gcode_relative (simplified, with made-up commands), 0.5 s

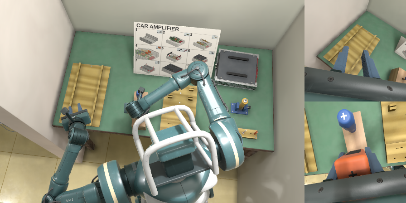R 396 16 168, 34 -14 -93, -40 -92 -1, 42. L 454 287 282, 81 -1 -58, -1 -100 0, 30. Base. Camera -93 105 1539, 34 -11 -93, -35 -94 -2

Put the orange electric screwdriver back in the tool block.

T1 G91 G1 X0.8 Y-0.1 Z-5.5 A0.0 B0.0 C0.0 S31.8
